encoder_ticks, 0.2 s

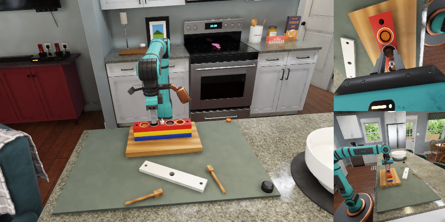R joints -11 -6 96 0 89 -96, 585 107 131, 0 1 -100, -95 -30 0, 23. Base. Camera 1345 391 610, -84 -25 -48, -25 97 -5
1918,1980,3145,2051,3063,954,23,0,0,2048

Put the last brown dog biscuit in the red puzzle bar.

1918,1979,3161,2051,3047,954,22,0,0,2048
